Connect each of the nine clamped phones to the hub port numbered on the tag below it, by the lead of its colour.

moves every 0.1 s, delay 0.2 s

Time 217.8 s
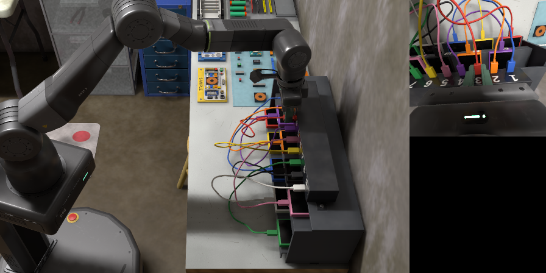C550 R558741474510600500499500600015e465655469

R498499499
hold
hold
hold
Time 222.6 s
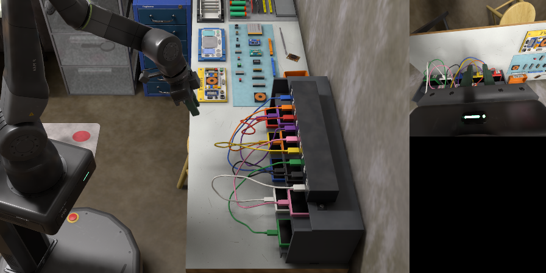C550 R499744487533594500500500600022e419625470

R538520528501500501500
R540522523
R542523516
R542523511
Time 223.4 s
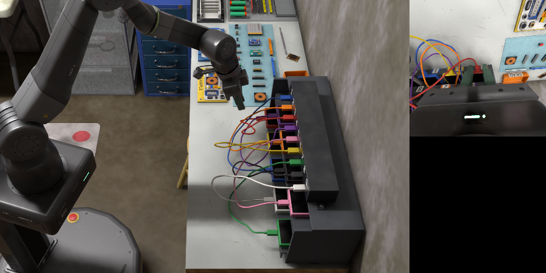C550 R535764505531595500500500600022e450647486

R513509497
R508505498
R504502499
R501501499
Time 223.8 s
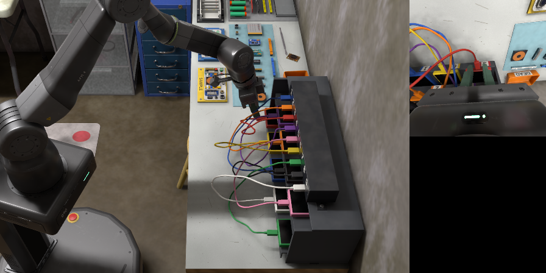C550 R542769505531595500500500600022e456653487

hold
hold
hold
hold
hold
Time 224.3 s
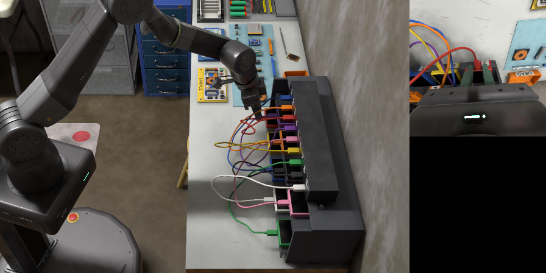C550 R543769504531595500500500600022e457654487

R498498499
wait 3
R500504500500498500500
R501510499500497501500
R502512499
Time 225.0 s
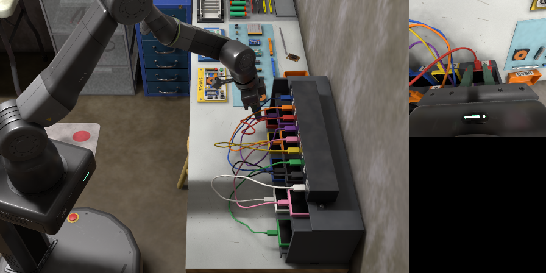C550 R543769504531595500500500600022e457654487

R501509499501499500500
R499504500
hold
hold
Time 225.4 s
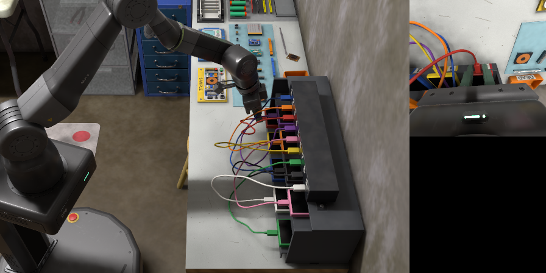C550 R544774504531595502497499600022e459656487

R499499499500500500478
hold
hold
hold
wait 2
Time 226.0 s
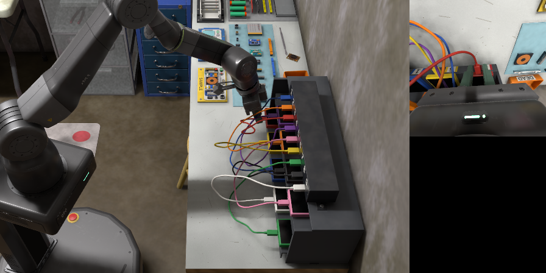C550 R544774504530595502497499600012e459656487

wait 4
R500499500500501500500
R501499500500503501500
R504500500500503501500
R507500500
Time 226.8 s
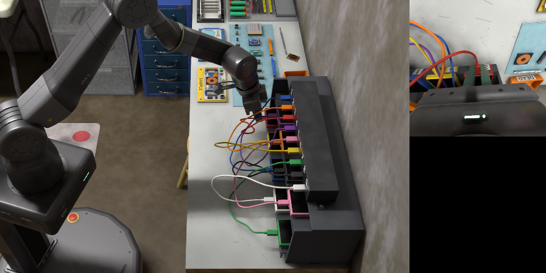C550 R544774504529596501499500600012e459657487

R510500500
R513500500
R514500500
hold
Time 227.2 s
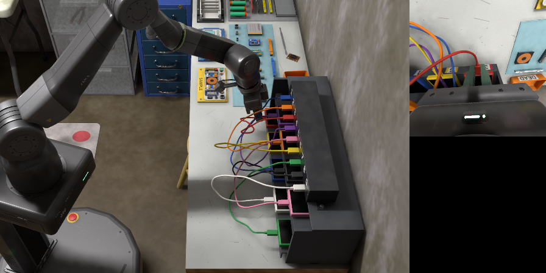C550 R544774505527596500500500600012e460658488

hold
R508500500
R503500500
R500500500
R498500499
